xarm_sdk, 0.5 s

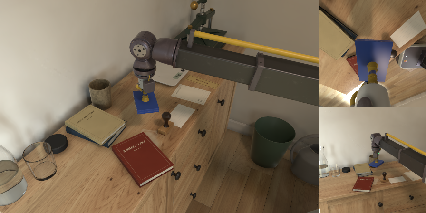R 766 -444 944, 0 0 -100, -98 -20 0, 0. Camera 917 245 1465, -22 -76 -61, -96 27 0
arm.set_servo_cartesian([766.3, -443.8, 943.9, -179.9, -0.1, -78.5])
arm.set_gripper_position(0)

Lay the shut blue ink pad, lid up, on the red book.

arm.set_servo_cartesian([799.7, -351.6, 905.4, -180.0, -0.2, -59.3])
